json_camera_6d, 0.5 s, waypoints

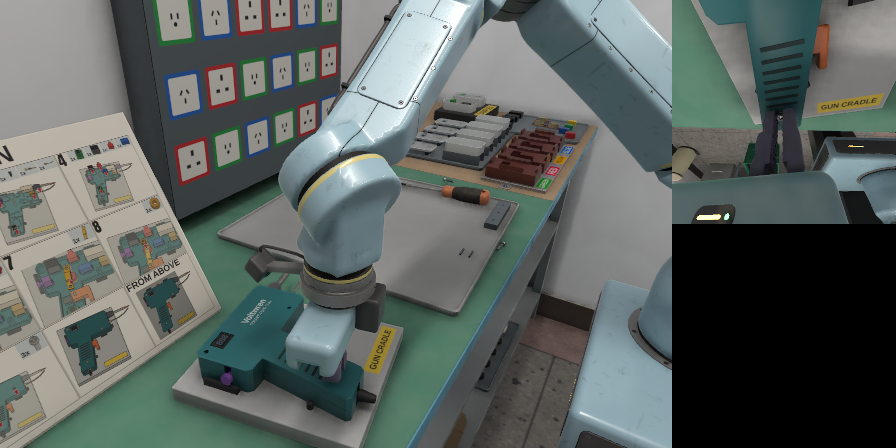R 0 139 490, -1 89 46, 31 -44 84, 7. Base. Camera 414, 1 -89 -46
{"arm": {"position": [0.000, 0.139, 0.490], "rotation": [-0.950, -0.156, 0.269, 0.311, -0.436, 0.844], "gripper": 0.007}, "base": [0.000, 0.000, 0.000]}

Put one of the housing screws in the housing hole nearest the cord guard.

{"arm": {"position": [0.003, 0.141, 0.487], "rotation": [-0.195, -0.456, 0.869, 0.981, -0.076, 0.181], "gripper": 0.005}, "base": [0.000, 0.000, 0.000]}
